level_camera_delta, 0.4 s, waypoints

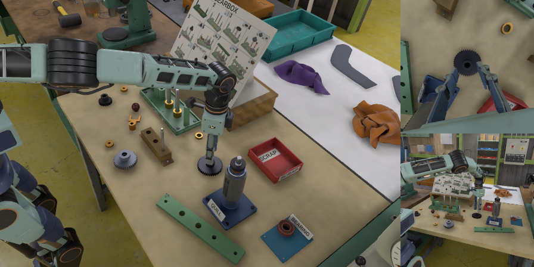R 72 753 668, 0 100 -1, 22 1 98, 48. Base. Camera 826, 3 71 70, 100 -5 0

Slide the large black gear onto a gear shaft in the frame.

R501537499501500499500 B500500500
